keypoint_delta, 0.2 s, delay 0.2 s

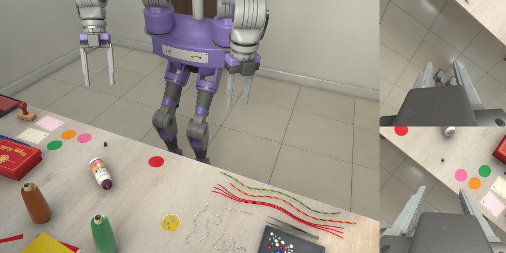R -264 438 778, 4 91 -41, -99 -2 -15, 60. L 137 445 691, 0 100 1, -96 0 -28, 37. Camera 598, 1 61 79, 100 -1 0

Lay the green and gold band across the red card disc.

R469542469508488484529476454 L489531442518501491483501507
